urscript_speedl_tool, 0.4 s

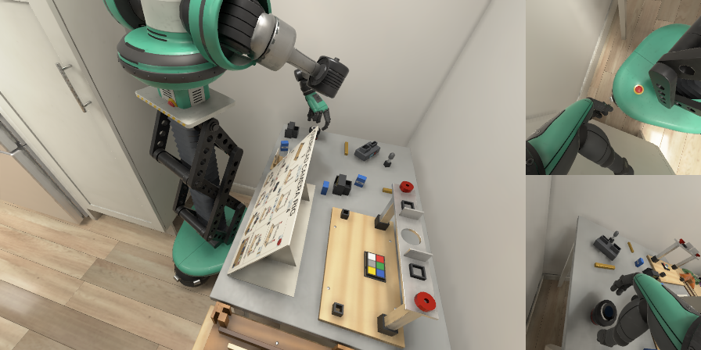R 262 603 926, 1 100 0, 66 -1 -75, 73, tips 15 3 124, 24 91 125, 6 91 126, -10 40 66, -22 39 59. L -385 968 971, -46 76 -46, -65 -64 -41, 96, tips 15 12 123, 21 -106 124, 4 -106 125, -13 -107 122, -28 -104 102. Base. Camera 1484, 2 72 70, 100 -3 0

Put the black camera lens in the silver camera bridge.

speedl(in_tool([-0.017, 0.005, 0.041, 0.01, -0.03, 0.00]), a=5) # right
rq_move(94) # right
set_thumb([0.000, 0.024, 0.000]) # right
set_index([0.000, -0.023, 0.000]) # right
set_middle([0.000, -0.020, 0.000]) # right
set_ring([0.000, 0.000, 0.000]) # right
set_little([0.000, 0.000, 0.000]) # right
speedl(in_tool([0.000, 0.000, 0.000, 0.00, 0.00, 0.00]), a=5) # left
rq_move(0) # left
set_thumb([0.000, 0.000, 0.000]) # left
set_index([0.000, 0.000, 0.000]) # left
set_middle([0.000, 0.000, 0.000]) # left
set_ring([0.000, 0.000, 0.000]) # left
set_little([0.000, 0.000, 0.000]) # left
set_base([0.000, 0.000, 0.000])
